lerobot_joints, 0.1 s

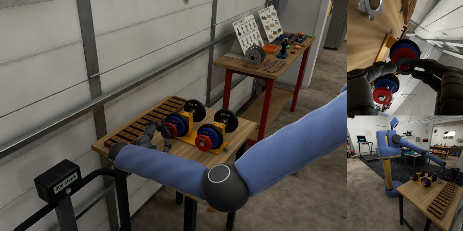R joints 65 11 99 67 57 68 -44, 361 -912 107, -95 -33 -1, 14 -43 89, 35, tips 0 -31 158, 15 26 161, -15 27 161. Torso joints 747. Base. Camera 985 -24 831, -52 -69 -50, -80 60 1
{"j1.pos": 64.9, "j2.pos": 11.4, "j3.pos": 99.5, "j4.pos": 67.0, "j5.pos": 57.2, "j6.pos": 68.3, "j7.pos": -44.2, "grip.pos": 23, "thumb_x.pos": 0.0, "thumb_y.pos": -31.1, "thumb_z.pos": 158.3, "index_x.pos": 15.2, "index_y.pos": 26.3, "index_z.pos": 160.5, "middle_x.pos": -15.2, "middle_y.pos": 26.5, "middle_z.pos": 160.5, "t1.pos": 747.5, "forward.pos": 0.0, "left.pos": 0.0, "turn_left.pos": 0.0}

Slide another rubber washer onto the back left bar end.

{"j1.pos": 64.2, "j2.pos": 11.4, "j3.pos": 98.8, "j4.pos": 67.7, "j5.pos": 57.1, "j6.pos": 67.2, "j7.pos": -44.7, "grip.pos": 13, "thumb_x.pos": 0.0, "thumb_y.pos": -25.9, "thumb_z.pos": 155.9, "index_x.pos": 15.2, "index_y.pos": 21.3, "index_z.pos": 158.7, "middle_x.pos": -15.2, "middle_y.pos": 21.5, "middle_z.pos": 158.7, "t1.pos": 747.4, "forward.pos": 0.0, "left.pos": 0.0, "turn_left.pos": 0.0}
